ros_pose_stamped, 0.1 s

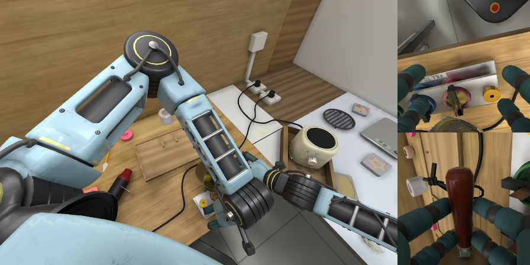R 422 30 104, 36 72 -60, -40 -46 -79, 15, tips 19 -16 131, 19 15 130, -19 14 130, -19 -13 131. L 257 14 106, 10 10 -99, -68 73 1, 70, tips 19 43 131, 19 -43 131, -19 -43 131, -19 43 131. Base. Head 26 51. Camera 122 32 627, 56 27 -78, 44 -90 0
right_pose: {position: {x: 0.4224, y: 0.0295, z: 0.1040}, orientation: {x: -0.852, y: 0.270, z: -0.068, w: 0.444}}
right_gripper: {position: 0.0154}
right_thumb: {thumb_x: 0.0186, thumb_y: -0.0161, thumb_z: 0.1307}
right_index: {index_x: 0.0186, index_y: 0.0155, index_z: 0.1302}
right_middle: {middle_x: -0.0186, middle_y: 0.0137, middle_z: 0.1303}
right_ring: {ring_x: -0.0186, ring_y: -0.0130, ring_z: 0.1306}
left_pose: {position: {x: 0.2569, y: 0.0141, z: 0.1057}, orientation: {x: -0.366, y: 0.928, z: 0.029, w: 0.064}}
left_gripper: {position: 0.0696}
left_thumb: {thumb_x: 0.0185, thumb_y: 0.0429, thumb_z: 0.1308}
left_index: {index_x: 0.0186, index_y: -0.0429, index_z: 0.1311}
left_middle: {middle_x: -0.0186, middle_y: -0.0430, middle_z: 0.1314}
left_ring: {ring_x: -0.0186, ring_y: 0.0428, ring_z: 0.1312}
base: {forward: 0.0000, left: 0.0000, turn_left: 0.000}
head: {pan: 0.450, tilt: 0.899}

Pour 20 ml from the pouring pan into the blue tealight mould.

right_pose: {position: {x: 0.4220, y: 0.0296, z: 0.1047}, orientation: {x: -0.851, y: 0.271, z: -0.066, w: 0.445}}
right_gripper: {position: 0.0005}
right_thumb: {thumb_x: 0.0192, thumb_y: 0.0088, thumb_z: 0.1188}
right_index: {index_x: 0.0186, index_y: -0.0241, index_z: 0.0996}
right_middle: {middle_x: -0.0186, middle_y: -0.0244, middle_z: 0.1023}
right_ring: {ring_x: -0.0186, ring_y: 0.0209, ring_z: 0.1086}
left_pose: {position: {x: 0.2569, y: 0.0142, z: 0.1058}, orientation: {x: -0.366, y: 0.928, z: 0.030, w: 0.064}}
left_gripper: {position: 0.0697}
left_thumb: {thumb_x: 0.0185, thumb_y: 0.0433, thumb_z: 0.1307}
left_index: {index_x: 0.0186, index_y: -0.0428, index_z: 0.1309}
left_middle: {middle_x: -0.0186, middle_y: -0.0429, middle_z: 0.1314}
left_ring: {ring_x: -0.0186, ring_y: 0.0426, ring_z: 0.1310}
